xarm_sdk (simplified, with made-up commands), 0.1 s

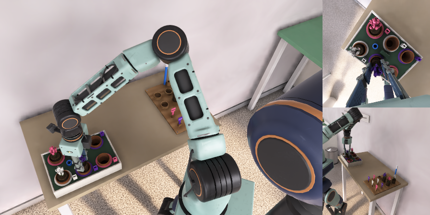R 469 -45 104, 0 -1 -100, 18 -98 1, 33. Base. Camera 117 355 1018, 13 -63 -77, -96 -28 7
arm.set_servo_cartesian([468.7, -44.8, 103.7, 179.7, 0.0, 10.2])
arm.set_gripper_position(202)
base.move(0.0, 0.0, 0.0)

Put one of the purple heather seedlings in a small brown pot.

arm.set_servo_cartesian([468.5, -44.8, 91.3, 179.7, -0.1, 10.1])
arm.set_gripper_position(201)
